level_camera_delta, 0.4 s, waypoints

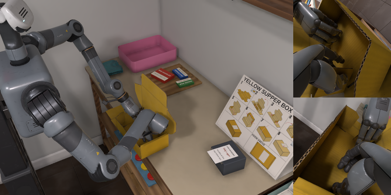R -59 1104 1076, 0 100 -2, -43 2 90, 33, tips 17 22 123, 26 69 124, 6 73 124, -15 73 121. L -122 1087 1237, 23 92 31, -62 -11 78, 14, tips 19 -46 120, 28 -96 126, 6 -57 127, -13 -51 121. Base. Camera 1123, -4 61 79, 100 6 0

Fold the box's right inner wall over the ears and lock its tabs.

R503511498498501499505t500500500i501510501m500502502r500500500 L501500502498499498486t501485493i500501501m500511496r500505498 B500500500
